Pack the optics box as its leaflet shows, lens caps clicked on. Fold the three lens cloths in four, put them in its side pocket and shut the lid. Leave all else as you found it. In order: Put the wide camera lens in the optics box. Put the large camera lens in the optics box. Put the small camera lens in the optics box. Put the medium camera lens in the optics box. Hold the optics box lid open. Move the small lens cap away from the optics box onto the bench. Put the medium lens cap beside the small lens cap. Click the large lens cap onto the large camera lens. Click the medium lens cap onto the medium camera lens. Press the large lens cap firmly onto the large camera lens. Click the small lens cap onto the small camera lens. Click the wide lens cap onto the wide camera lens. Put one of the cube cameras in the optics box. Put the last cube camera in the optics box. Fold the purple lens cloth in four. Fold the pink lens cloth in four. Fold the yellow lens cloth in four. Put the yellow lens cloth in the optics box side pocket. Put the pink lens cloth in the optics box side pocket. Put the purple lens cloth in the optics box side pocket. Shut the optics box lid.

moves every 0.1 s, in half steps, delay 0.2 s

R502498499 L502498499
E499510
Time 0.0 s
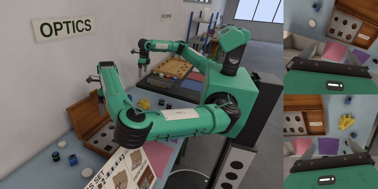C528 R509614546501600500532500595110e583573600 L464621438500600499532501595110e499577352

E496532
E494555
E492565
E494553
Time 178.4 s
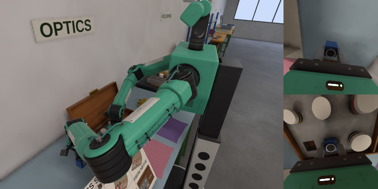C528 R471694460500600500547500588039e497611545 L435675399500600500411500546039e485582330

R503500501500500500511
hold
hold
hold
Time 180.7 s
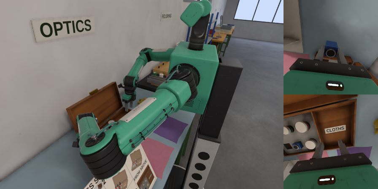C528 R488667512500600500547500588050e518590598 L444676414500600500411500546039e480586335

R532486588 L547502569
R534488588 L542506566
R532488588 L540510560
R532486588 L531518548
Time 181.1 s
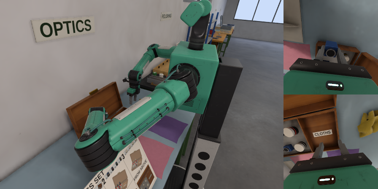C528 R495664531500600500547500588050e535584612 L453677429500600500411500546039e474590344

R530488581500498500500 L522526535
R519492549 L513528521
R507496514502500499500 L508528510
L503528501
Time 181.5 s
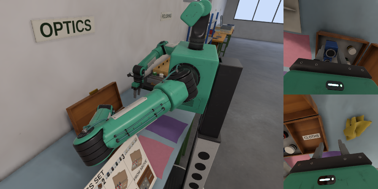C528 R502662551500600499546501589050e555579622 L460681440500600500411500546039e469597352

L499522498
L502510499
hold
hold
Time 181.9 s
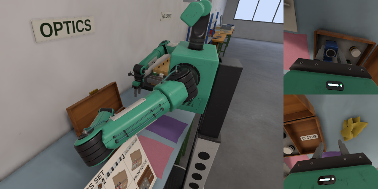C528 R502661552500600500546500589050e557579622 L461687441500600500411500546039e469600354

hold
hold
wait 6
L503502501
L503504501
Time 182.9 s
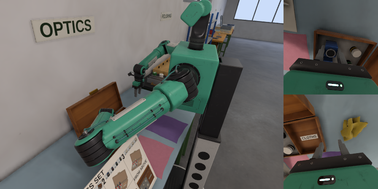C528 R502661552500600500546500589050e557579622 L461688441500600500411500546039e469600354

L503502501
hold
L502504499
L502508499
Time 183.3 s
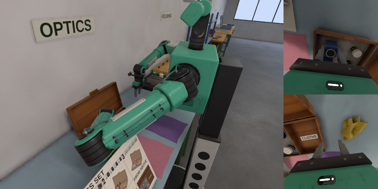C528 R502661552500600500546500589050e557579622 L461688442500600500411500546039e469601355

L502506499
hold
hold
hold
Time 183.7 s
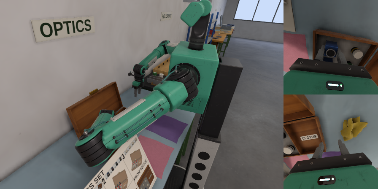C528 R502661552500600500546500589050e557579622 L461690442500600500411500546039e469602355

L502504499
L500512500
L502514499
L502512499
L502508499
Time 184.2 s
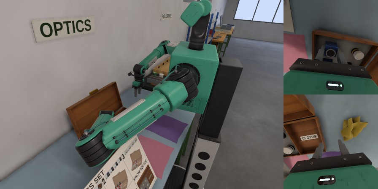C528 R502661552500600500546500589050e557579622 L461692442500600500411500546039e469602356

hold
hold
L502500499500502500511
hold
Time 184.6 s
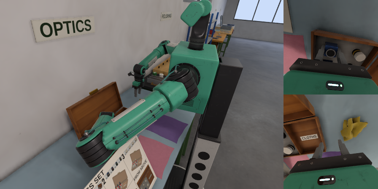C528 R502661552500600500546500589050e557579622 L461693442500600500411500546039e469603356

L502498499500500500500
hold
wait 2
L503468501e493484498
L503438503500502500500e490470495
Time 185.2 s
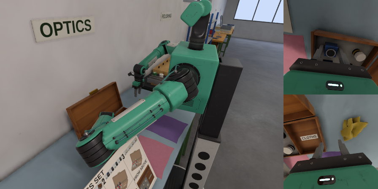C528 R502661552500600500546500589050e557579622 L461693442500600500411500546050e469603356

L504430505500510500500e490468495
L503436509500520500500
L505442515500524500500
L506450517500526500500
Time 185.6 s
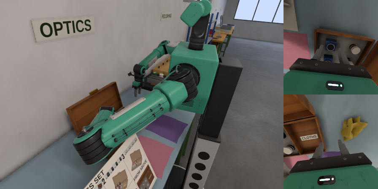C528 R502661552500600500546500589050e557579622 L461683442500600500413500549050e467598355

L506460519500530500500
L506472519500534500497
L507478521500536500500
L509484520500536500497
